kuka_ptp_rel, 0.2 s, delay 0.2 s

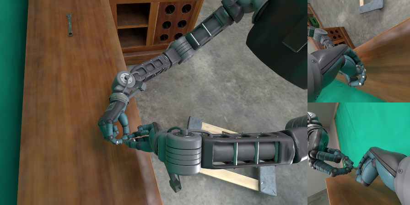R joints 38 13 -14 68 -85 39 154, 736 -96 1056, 26 87 -42, 82 3 58, 0, tips 18 35 106, 20 50 107, 6 45 63, -10 43 56. L joints 87 -1 -79 32 -68 74 17, 710 -82 1080, 58 -59 -56, 79 24 57, 6, tips 15 -37 123, 23 -58 125, 6 -58 125, -10 -43 56. Torso joints 376. Base. Camera 827 66 1629, -40 -33 -85, -78 62 13

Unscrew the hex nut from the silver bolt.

L: PTP_REL {A1 -6.57, A2 5.70, A3 4.57, A4 9.60, A5 5.57, A6 -10.99, A7 14.92}
L: GRIP(0.0)
L: SET_middle({middle_x 0.1, middle_y 1.1, middle_z -0.5})
